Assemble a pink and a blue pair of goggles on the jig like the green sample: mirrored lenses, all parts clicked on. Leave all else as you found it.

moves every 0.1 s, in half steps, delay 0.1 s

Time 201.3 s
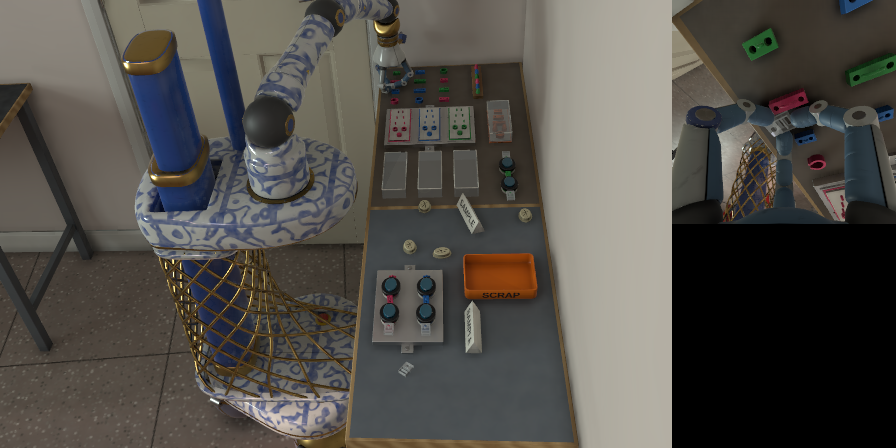C541 R504817755500600500551500414020t500480632i514508631m485509632e467723689

hold
hold
R500488500
R499474498
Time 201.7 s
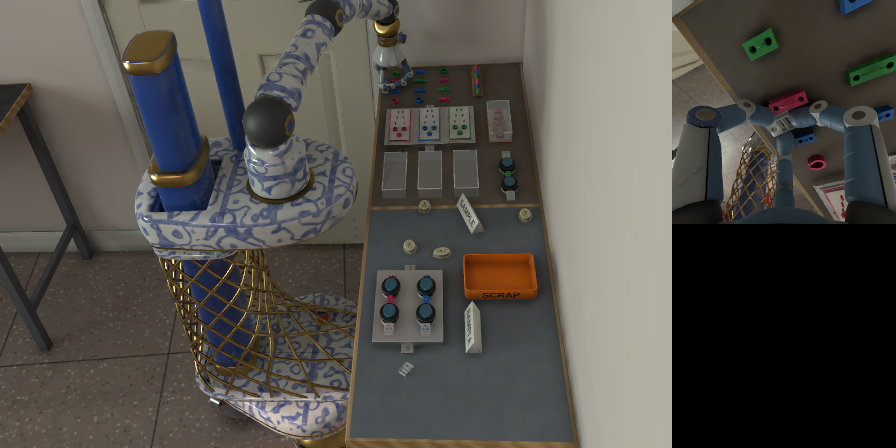C541 R504817755500600500551500414020t500481632i514508632m485510632e467723689

R499458491500496500500
R502446480500490500500
R504444453500486500500
R505450427500482500500
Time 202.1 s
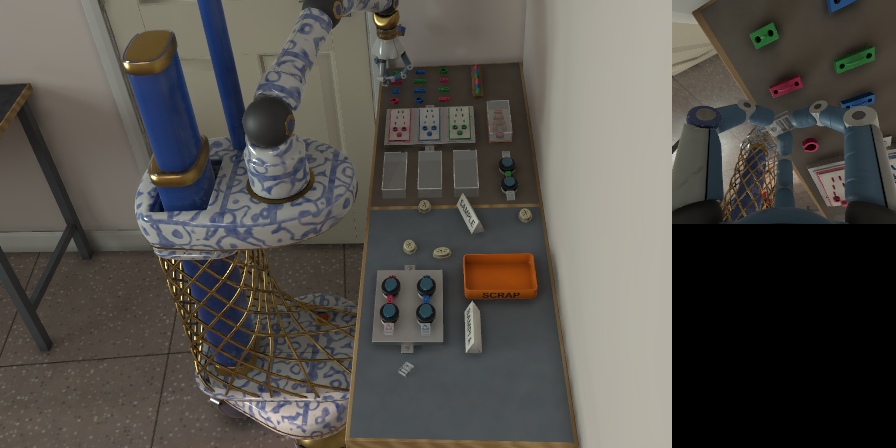C541 R505807751500600500556500417020t500481632i514508632m485510632e465710685

R506466405498478501500m502495498
R507486395498478501500t500503498i498499500m503495498
R508496393498480501500t500504498
R507498391498478501500i498499499m504495497
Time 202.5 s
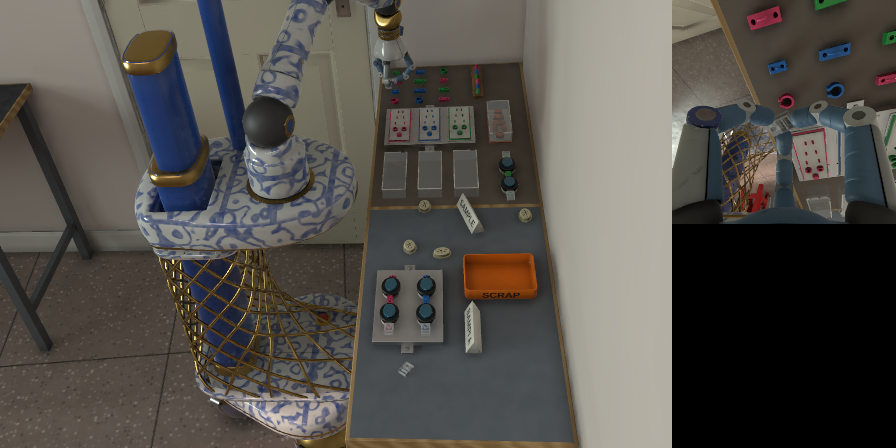C541 R506801731500600501568500427020t500481633i514508632m485509633e466692674

R508498388498478501500
R509500390498480501500
R508500393498480501500
R508500393498478501500
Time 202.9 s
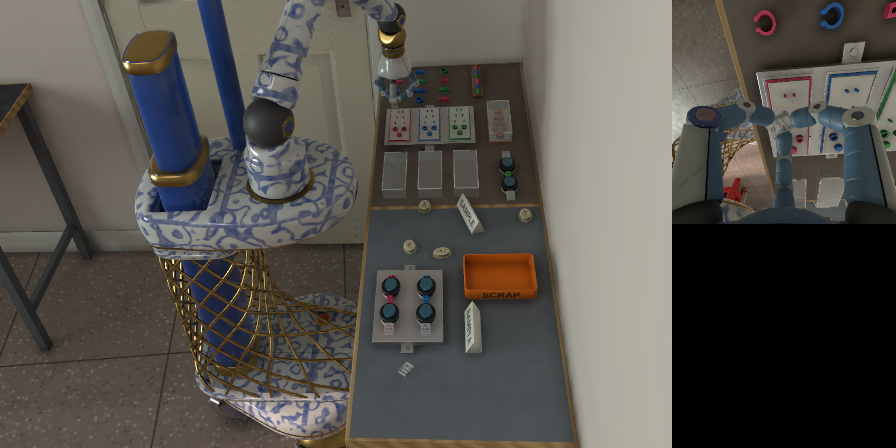C541 R508801707500600501579500438019t500481633i514508632m485509633e468681662

R509500390498478501500
R509500390498480501500
R508500393498480501500
R508498393498478501500
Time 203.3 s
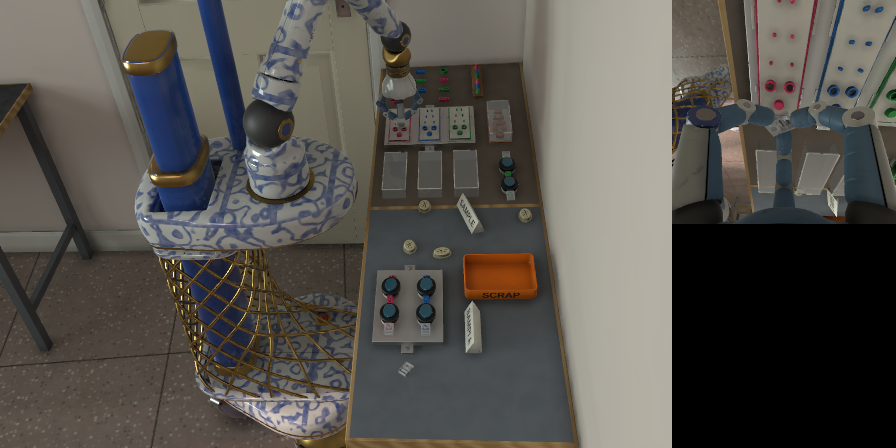C541 R509801683500600501588500452019t500481633i514508632m485509633e470674649

R508498393498478501500
R507500391498480501500
R508500393500480500500t500504497i499499500m504494497
R507500395500480500500
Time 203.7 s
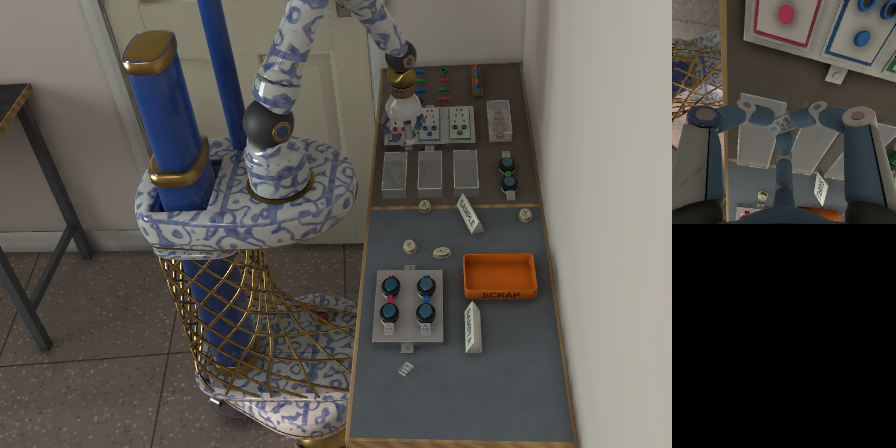C541 R511801662500600500594500465019t500481633i514508632m485509633e472670639

R508500393498478501500
R508500393498478501500
R509498394499480498500
R508500393499480498500
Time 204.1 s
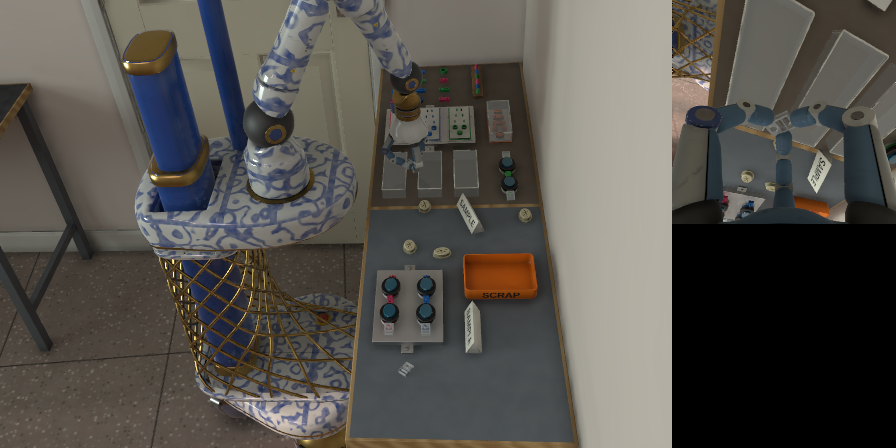C541 R513801635500600501598500483019t500480632i514508632m485509633e474667623

R506500394498478501500
R509500394498478501500
R508500393498480501500
R508500393498480501500
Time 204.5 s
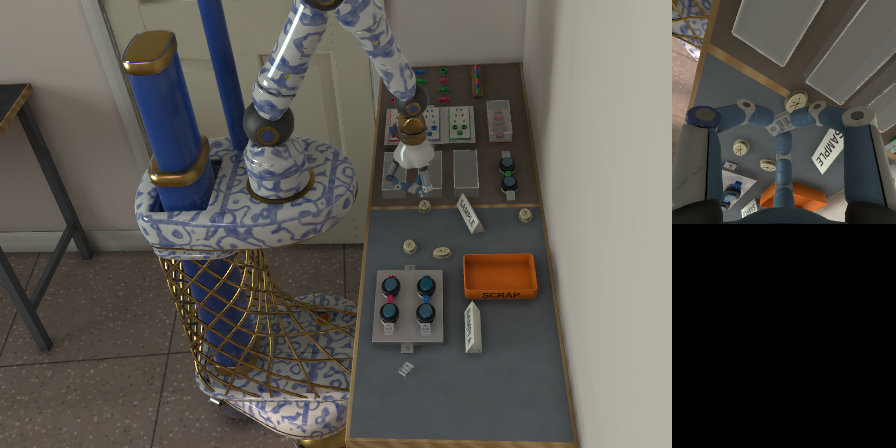C541 R514801612500600501600500499019t500480632i514508632m485509633e475667610

R509500394500478500500
R507500395499478498500
R508500393497478499500
R509498394498480501500
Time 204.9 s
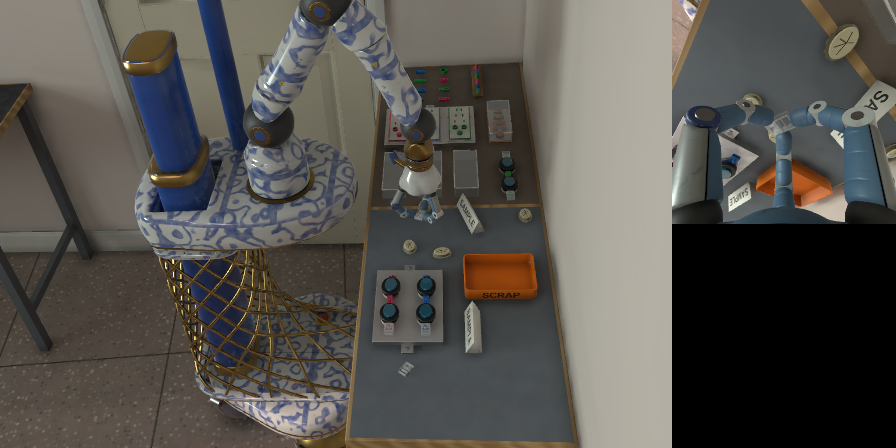C541 R516801588500600501599500515019t500480632i514508632m485509633e475669597

R510500392500480500500
R509502394499478498500
R507506403499478498500
R506510420498480501500
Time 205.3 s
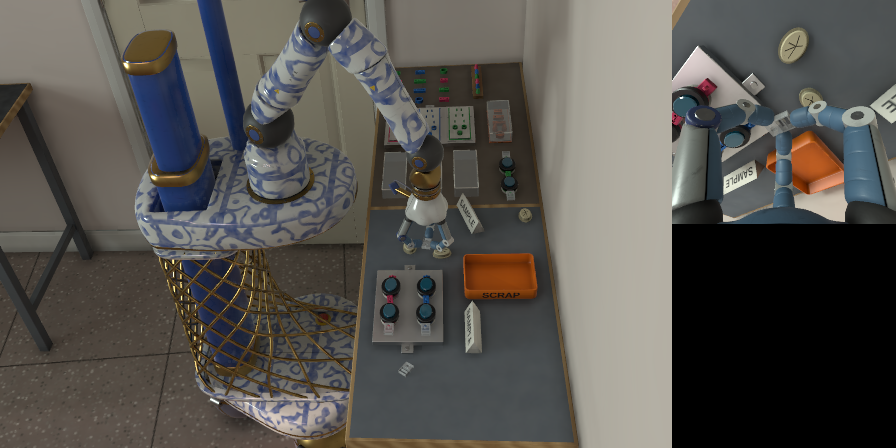C541 R517801564500600501595500531019t500480632i514508632m485509633e475673583

R504512441498484501500
R503510463499488498500
R501506483499494498500
hold
